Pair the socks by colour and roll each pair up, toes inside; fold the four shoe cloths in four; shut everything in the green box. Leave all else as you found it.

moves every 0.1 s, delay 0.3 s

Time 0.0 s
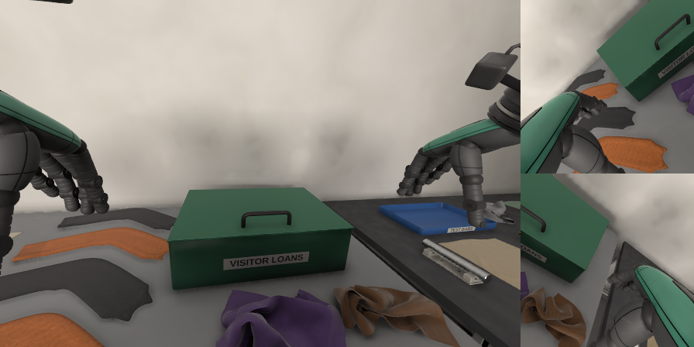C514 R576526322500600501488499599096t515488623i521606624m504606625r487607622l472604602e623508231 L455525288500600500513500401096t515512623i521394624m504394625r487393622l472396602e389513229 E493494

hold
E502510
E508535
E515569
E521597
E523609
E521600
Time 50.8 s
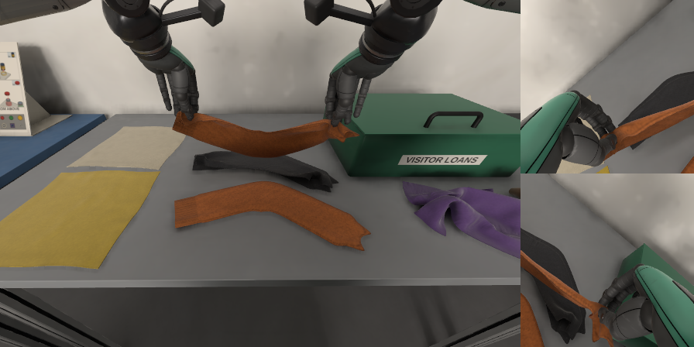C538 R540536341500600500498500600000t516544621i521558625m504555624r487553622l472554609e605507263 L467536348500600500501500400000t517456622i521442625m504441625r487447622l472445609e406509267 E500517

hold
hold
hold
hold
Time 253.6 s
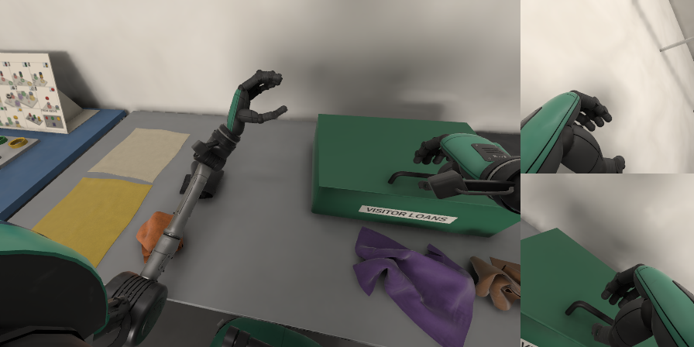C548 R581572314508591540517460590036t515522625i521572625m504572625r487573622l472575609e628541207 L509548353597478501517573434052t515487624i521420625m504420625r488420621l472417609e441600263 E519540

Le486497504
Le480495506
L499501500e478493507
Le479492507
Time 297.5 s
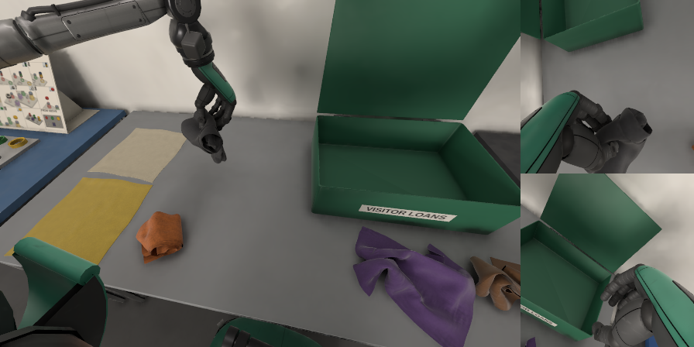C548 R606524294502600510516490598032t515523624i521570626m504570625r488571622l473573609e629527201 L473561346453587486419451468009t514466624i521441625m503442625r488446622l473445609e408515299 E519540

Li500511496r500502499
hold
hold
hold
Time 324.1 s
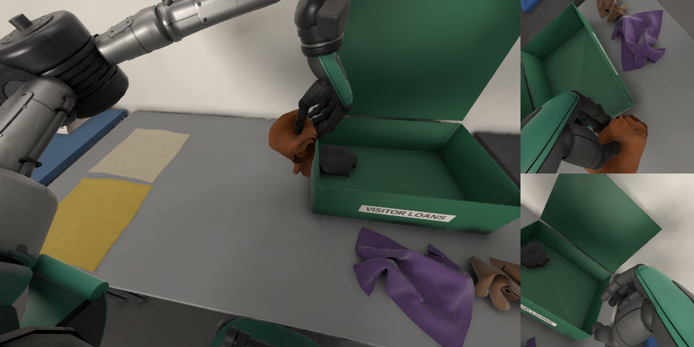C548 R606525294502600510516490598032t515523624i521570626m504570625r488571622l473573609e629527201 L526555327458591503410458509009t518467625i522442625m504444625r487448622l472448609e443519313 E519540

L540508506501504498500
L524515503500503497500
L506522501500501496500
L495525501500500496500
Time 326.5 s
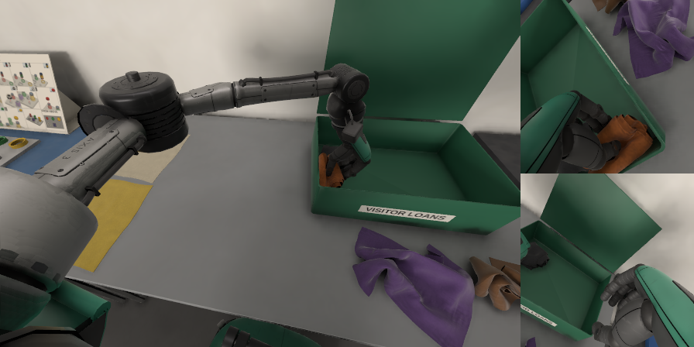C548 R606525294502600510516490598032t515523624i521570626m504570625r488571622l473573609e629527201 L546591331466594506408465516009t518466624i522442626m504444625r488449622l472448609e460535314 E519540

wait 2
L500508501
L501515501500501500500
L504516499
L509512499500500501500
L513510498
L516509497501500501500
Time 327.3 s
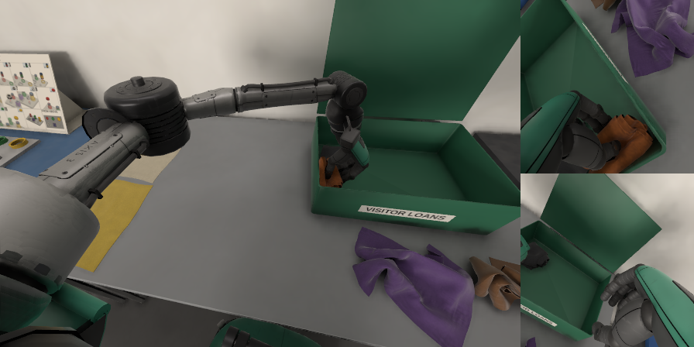C548 R606525294502600510516490598032t515523624i521570626m504570625r488571622l473573609e629527201 L547595331466594506408465517009t518466624i522442626m504444625r488449622l472448609e461537314 E519540

L516509496501500501500e519500496
L516510497501500501500
L515510497500500501500
L515512497500500501500
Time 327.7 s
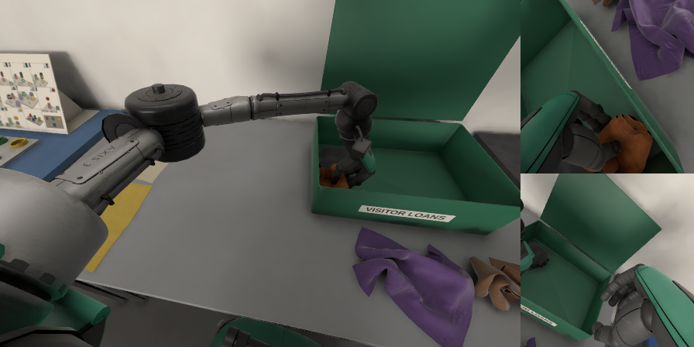C548 R606525294502600510516490598032t515523624i521570626m504570625r488571622l473573609e629527201 L553599330464593506408464516009t518467624i522442626m504444625r488449622l472448609e467539313 E519540

L514512498501500501500
L512512498501500501500
L509511498501500502500
L506510498
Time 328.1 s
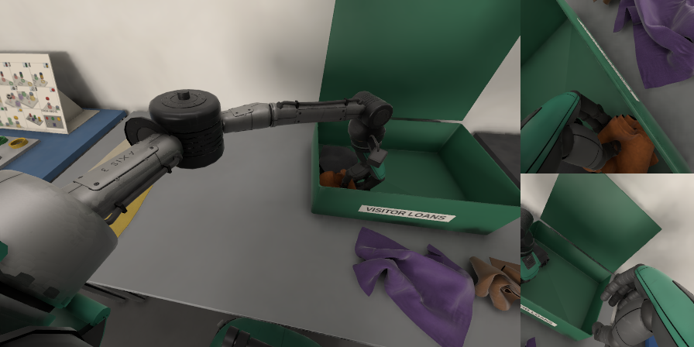C548 R606525294502600510516490598032t515523624i521570626m504570625r488571622l473573609e629527201 L559604329462592506409462516009t518467624i522442626m504444625r488449622l472448609e475540310 E519540

L503506499501501501500
L501503500
L500501500500500500500
hold
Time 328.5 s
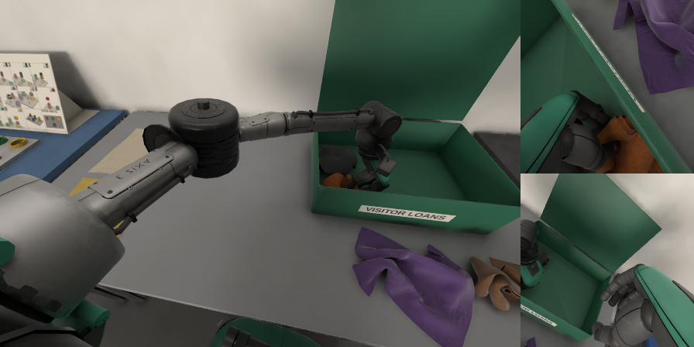C548 R606525294502600510516490598032t515523624i521570626m504570625r488571622l473573609e629527201 L562609329460591507410459516009t518467624i522442626m504444625r488449622l472448609e482542307 E519540

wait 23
L501500500t499480493r500500499
L502499500499500499500t498486496i499507498m500503499r500497499l500496500
L502498499499500498500t497498499i499498499m500495500r500492500l500491500
L502497499500500497500t497500500i499499500m500496500r500492500l500493500
L502495500500500497500t497506499i499493499m500491499r500491499l500491500
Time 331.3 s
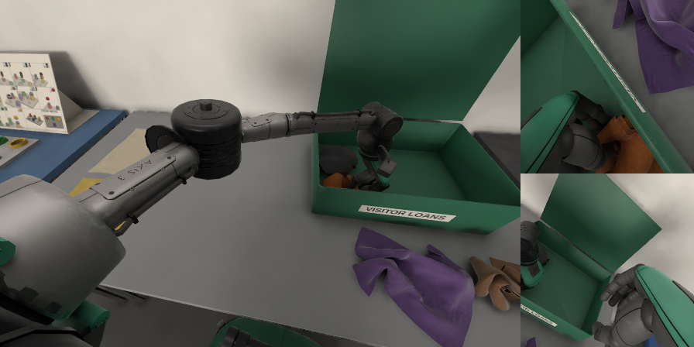C548 R606524294502600510516490598032t515523624i521570626m504570625r488571622l473573609e629527201 L563609329459591507410459516009t518467625i522442626m504444625r488449622l472448609e483542307 E519540

L502494500499500497500t498501499i500498499m500497499r500495499
L501493500499500496500t498506499i500493499m500493499r500492500l500491500
L500492500499500496500t499504500i500497500m500498500r500496501l500495500
L500489500499500496500t499510500i500493500m500493500r500492500l500491500
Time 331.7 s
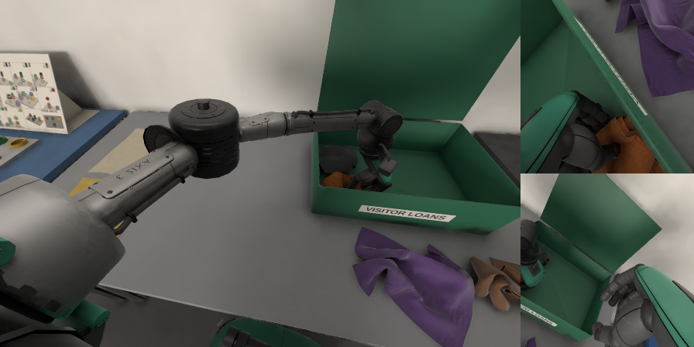C548 R606525294502600510516490598032t515523624i521570626m504570625r488571622l473573609e629527201 L564608328462592507409462516017t516470625i521437626m504438626r487440622l472439609e482542307 E519540

L499487500499500496500t500504500i500498500m500497500r500496500l501496500
L499483499499500496500t501505500i500494500m500494500r500493500l501493500
L498479500499500496500t501501500i500497500m500497500r500496500l500497500e490490506
L498473500499500496500t501503500i500496500m500496500r500495500l500496500
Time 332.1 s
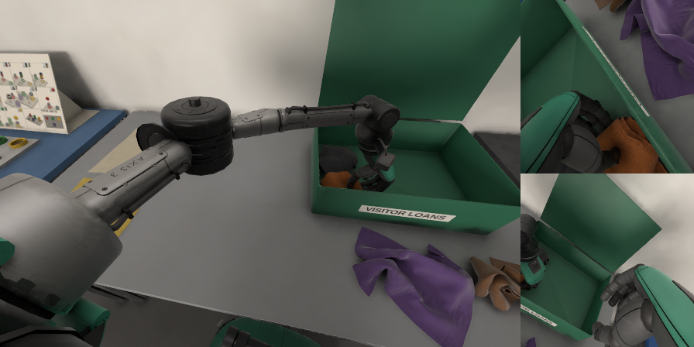C548 R606524294502600510516490598032t515523624i521570626m504570625r488571622l473573609e629527201 L564604328468594505407467517029t514476624i521431625m504432625r487432622l472430609e479542309 E519540

L497471500499499496500
L498475500500497497500l500498500
L498480501501494498500
L497481500501491498500
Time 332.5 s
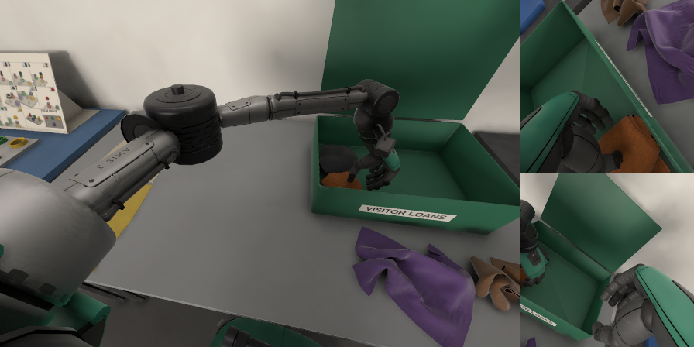C548 R606524294502600510516490598032t515523624i521570626m504570625r488571622l473573609e629527201 L564593328474597504405474517040t515480624i521426625m504426625r487425622l472424609e472537311 E519540

L495480500500489498500
L492479500500489498500
L491479500501489498500e484486503
L494487500501493499500
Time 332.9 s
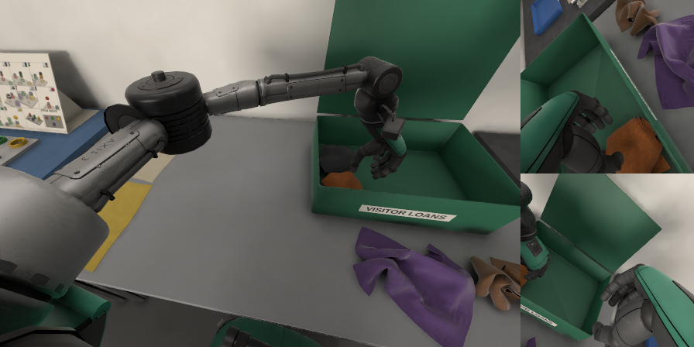C548 R606524294502600510516490598032t515523624i521570626m504570625r488571622l473573609e629527201 L563585328477597503403477509041t515481624i521425625m504425625r487424622l472422609e469534312 E519540

L498495500
hold
L500500500
hold
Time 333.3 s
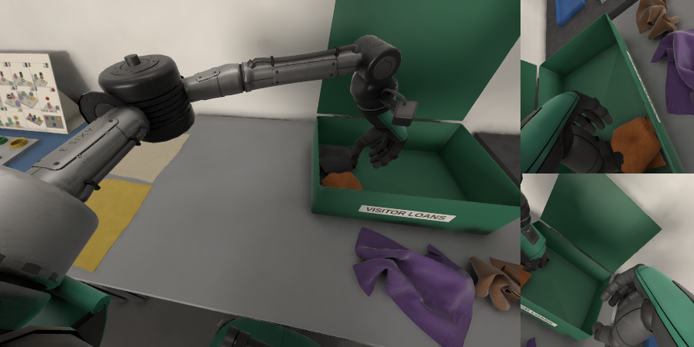C548 R606524294502600510516490598032t515523624i521570626m504570625r488571622l473573609e629528201 L560578328479598501402479494041t515481624i521425625m504425625r487424622l472422609e464530314 E519540

hold
L492490499500494499500
R499500500i500501500m500501500 L484482499501488497500
R493505501 L478479499502485497500
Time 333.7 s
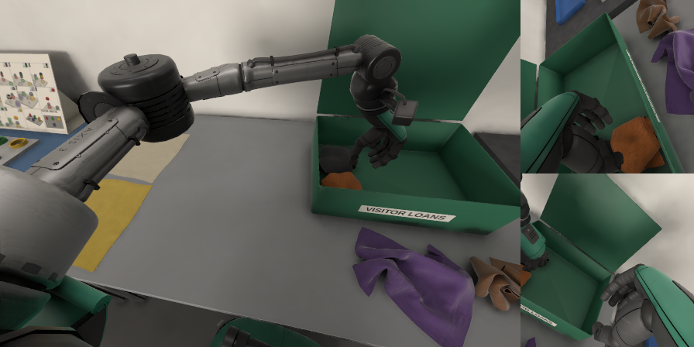C548 R606525294502600510516490598032t515523624i521570626m504570625r488571622l473573609e629527201 L560578328479598501402479495041t515481624i521425625m504425625r487424622l472422609e464530314 E519540

R487511503l500501500 L475482499501485497500
R483517504499500500500 L472484499501485497500
R481520505498500501500t500499500i500501500m500501500r500501500 L470487499501484497500
R479521506 L469490498501484497500e467491497
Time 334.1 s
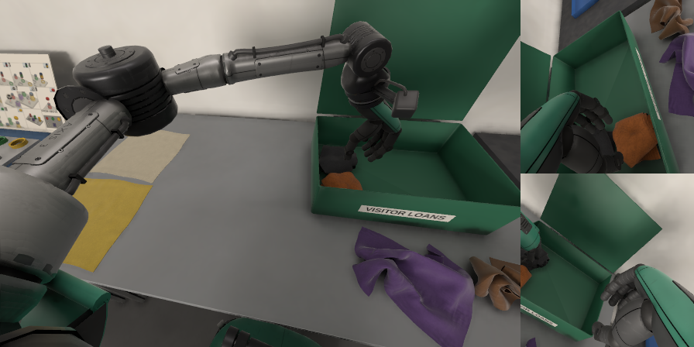C548 R605525294502600510516490598032t515523624i521570626m504570625r488571622l473573609e629528201 L554572328482598500404482480041t515481624i521425625m504425625r487424622l472422609e456527315 E519540

R476523506499500500500t500498500i500501500m500502500r500502500l500501500 L468492498501484497500e467492495
R475524506498500500500i500501500m500501500 L468495497501484498500e468495494
R474525506i500501500m500501500l500502500 L468495497501484497500
R473527507498500501500i500501500m500501500 L468498497501485497500
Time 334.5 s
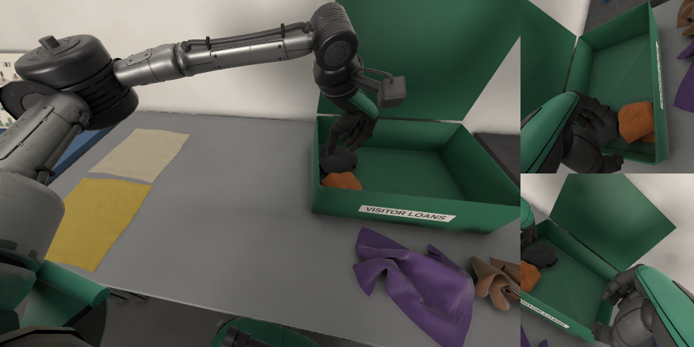C548 R597533296501600508516492598034t515523624i521571626m504571625r488571622l473573609e629529203 L542566327487599498410488458041t515481624i521425625m504425625r487424622l472422609e442523314 E519540

R473526507498500501500t500499500i500502500r500501500 L469498498501485498500
R473527506498500500500i500501500m500501500 L470501497501485498500
R474526506498500500500t500498500i500501500m500501500r500502500l500501500 L471501497501486498500
R475525506i500501500m500501500 L473502497500487498500
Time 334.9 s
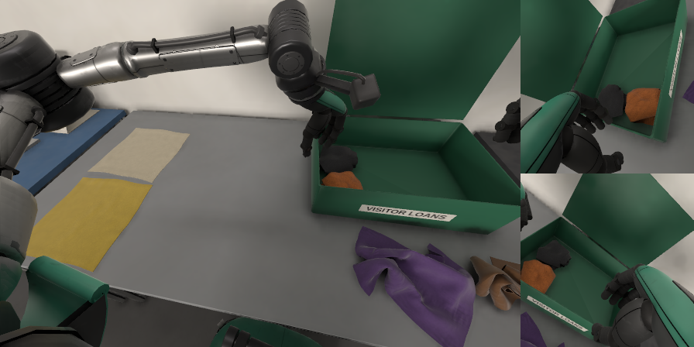C548 R584546299501600505517495598036t515521624i521572626m504573625r488573622l473575609e629533211 L526564326493600498424493435041t515481624i521425625m504425625r487424622l472422609e425522310 E519540

R476524506499501500500m500501500l499502500 L475502497500488498500
R478522506499500500500m500501500e495507519 L476502497501489498500
R480520505499500501500t500499500i500501500m500501500r500501500 L478502497501489498500
R483516504499500501500 L481502498501491499500
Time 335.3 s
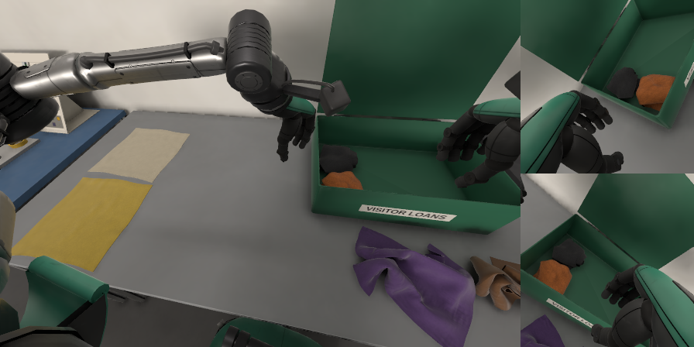C548 R575556301501600503517497599039t515520624i521574626m504574625r487575622l473576609e628536218 L516565325496600498437497422041t515481624i521425625m504425625r487424622l472422609e417523306 E519540

R486514503499500500500 L485503498500493499500
R492508503 L492501499500495500500
R497503501 L497501499500498500500
L500500500
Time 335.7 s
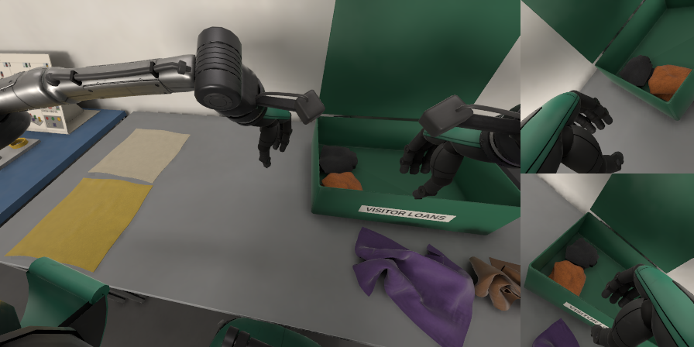C548 R565566304500600500517500599041t515519624i521575626m504575625r487576622l472577609e625541228 L506566324500600500452500412041t515481624i521425625m504425625r487424622l472422609e407525301 E519540

hold
hold
hold
B500501500
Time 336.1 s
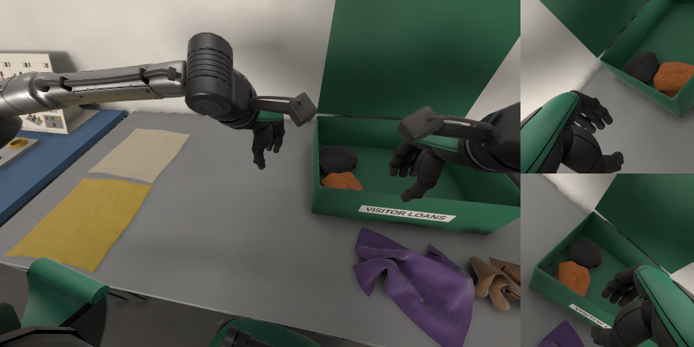C548 R564567304500600500517500599041t515519624i521575626m504575625r487576622l472577609e625541228 L504567324500600500454500411041t515481624i521425625m504425625r487424622l472422609e407525300 E519540

B499504501
B498509501
B496515502
B495520503
B494524504
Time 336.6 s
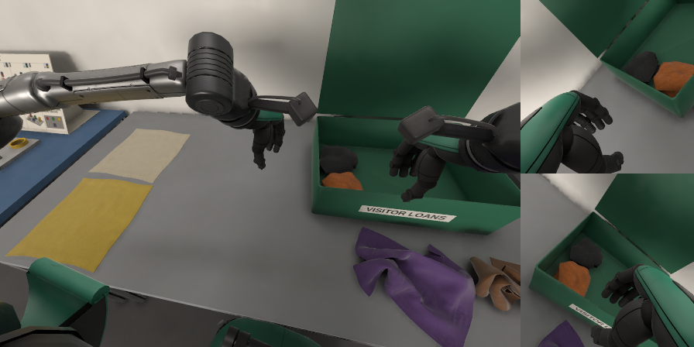C548 R563567304500600500517500599041t515519624i521575626m504575625r487576622l472577609e624541228 L504567324500600500454500411041t515481624i521425625m504425625r487424622l472422609e407525300 E519540

B493528504
B492532504
B491536505
B490540506
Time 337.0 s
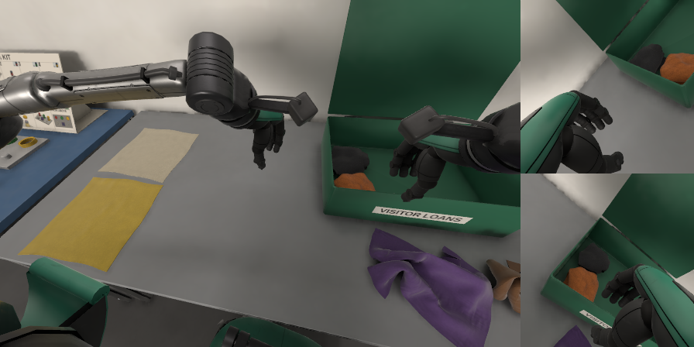C548 R564567304500600500517500599041t515519624i521575626m504575625r487576622l472577609e623541228 L504567324500600500454500411041t515481624i521425625m504425625r487424622l472422609e405525300 E519540

B489544507
B488547507
B487549507
B486551507
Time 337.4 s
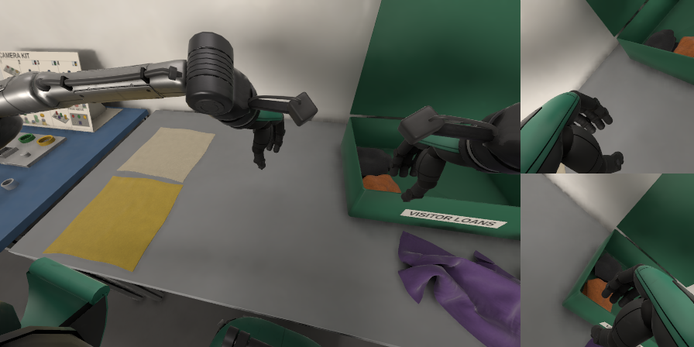C548 R564567304500600500517500599041t515519624i521575626m504575625r487576622l472577609e624541228 L504567324500600500454500411041t515481624i521425625m504425625r487424622l472422609e407525300 E519540

B486553508
B486555508
B486557508
B486557508
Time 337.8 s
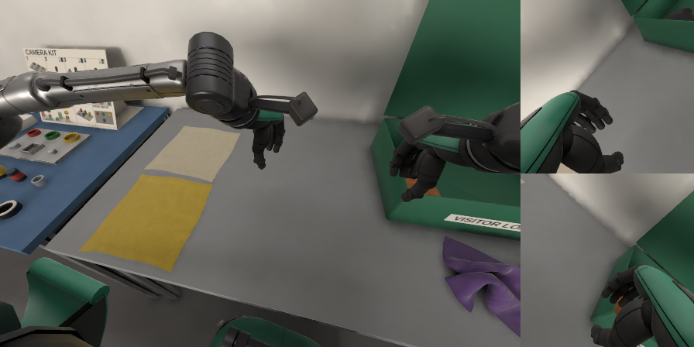C548 R564567304500600500517500599041t515519624i521575626m504575625r487576622l472577609e621541229 L504567324500600500454500411041t515481624i521425625m504425625r487424622l472422609e403525300 E519540

B485557508
B485557508
B485557508
B486555509
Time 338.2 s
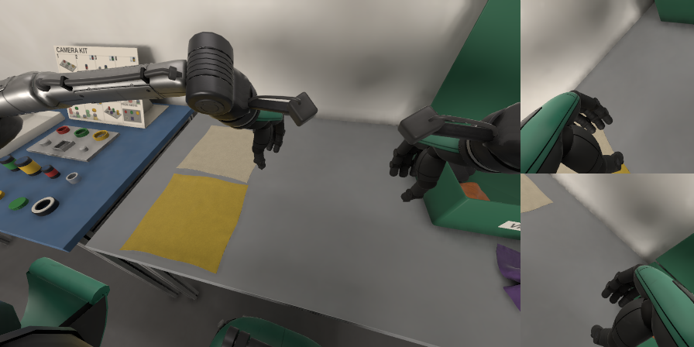C548 R564567304500600500517500599041t515519624i521575626m504575625r487576622l472577609e625541228 L504567324500600500454500411041t515481624i521425625m504425625r487424622l472422609e407525300 E519540

B486554508
B487552508
B487550507
B488547507
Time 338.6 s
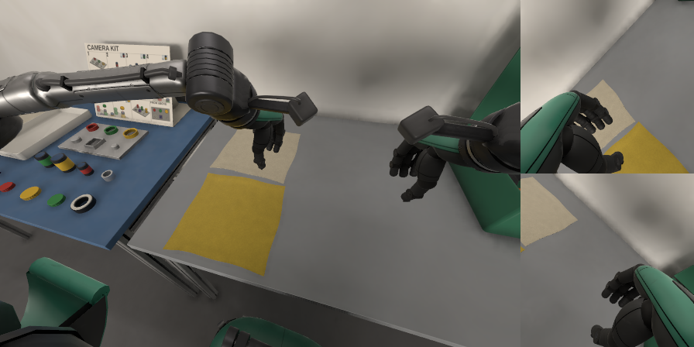C548 R564567304500600500517500599041t515519624i521575626m504575625r487576622l472577609e622541229 L504567324500600500454500411041t515481624i521425625m504425625r487424622l472422609e404525300 E519540

B489544506
B490541506
B491538505
B491533505
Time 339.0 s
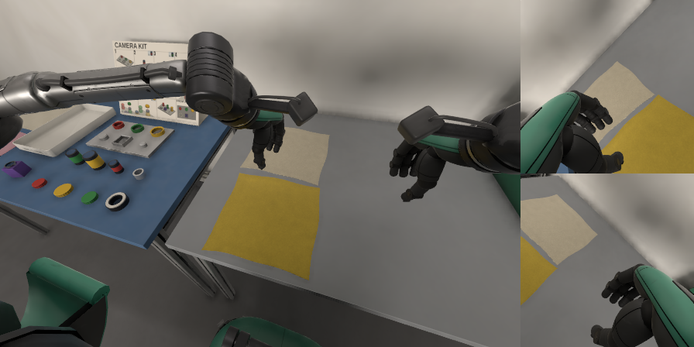C548 R564567304500600500517500599041t515519624i521575626m504575625r487576622l472577609e625541228 L504567324500600500454500411041t515481624i521425625m504425625r487424622l472422609e407525300 E519540

B492529504
B494525504
B495520503
L501500500 B496515502
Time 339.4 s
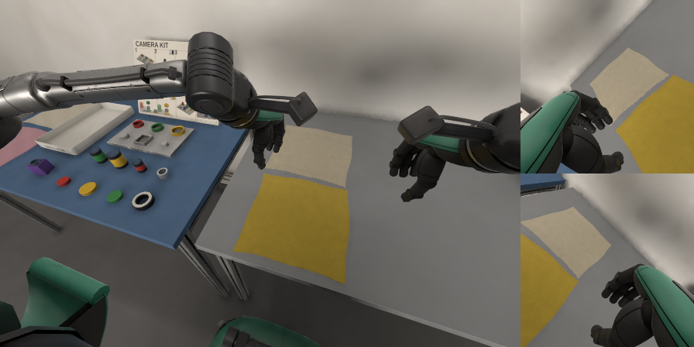C548 R564567304501600500517500599041t515519624i521575626m504575625r487576622l472577609e625541228 L504567324500600500454500411041t515481624i521425625m504425625r487424622l472422609e407525300 E519540

B497510501
B499506501
hold
hold
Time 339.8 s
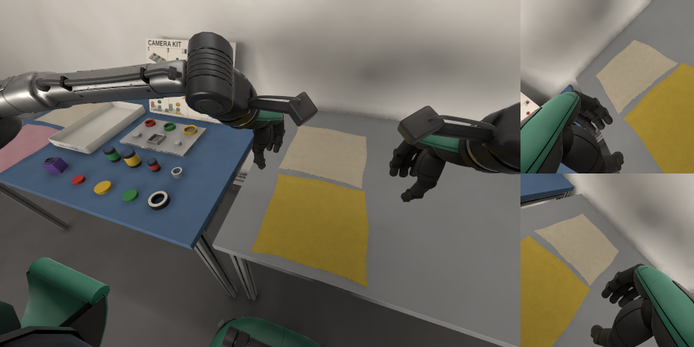C548 R564567304501600500517500599041t515519624i521575626m504575625r487576622l472577609e625541228 L504567324500600500454500411041t515481624i521425625m504425625r487424622l472422609e407525300 E519540

hold
hold
hold
E498500
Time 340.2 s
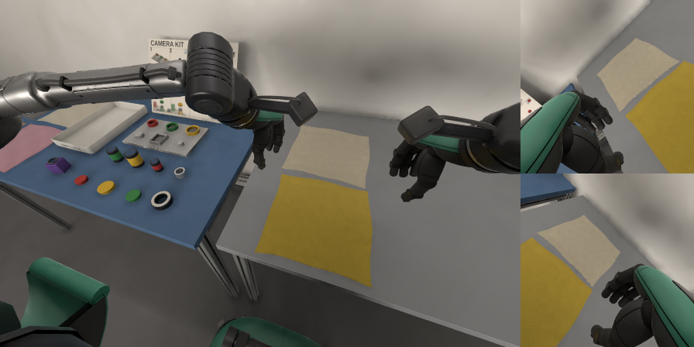C548 R564567304500600500517500599041t515519624i521575626m504575625r487576622l472577609e625541228 L504567324500600500454500411041t515481624i521425625m504425625r487424622l472422609e407525300 E519540

E482503
E456507
E433510
E428511
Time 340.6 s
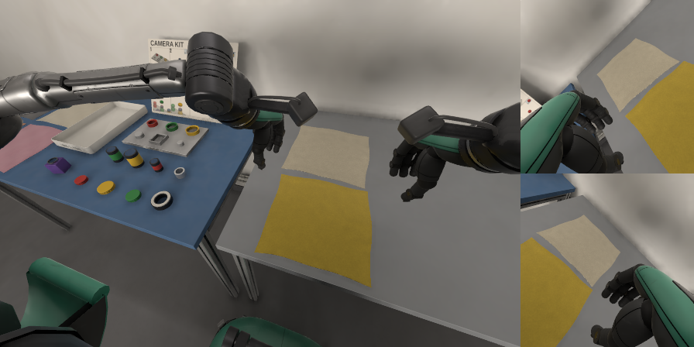C548 R563567305500600500517500599041t515519624i521575626m504575625r487576622l472577609e625541229 L504567324500600500455500411041t515481624i521425625m504425625r487424622l472422609e407525300 E519540

E446508
hold
hold
hold
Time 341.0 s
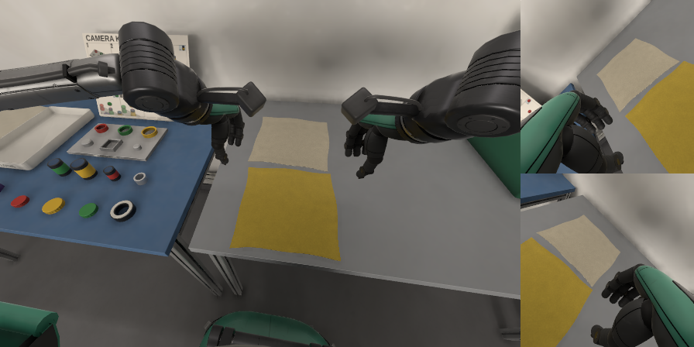C550 R542566318500600500491500600041t515519624i521575626m504575625r487576622l472577609e620540260 L479566322500600500478500402041t515481624i521425625m504425625r487424622l472422609e391524274 E504542

hold
hold
hold
R499510500r500499500 L502510500i500501500m500501500r500501500l500501500
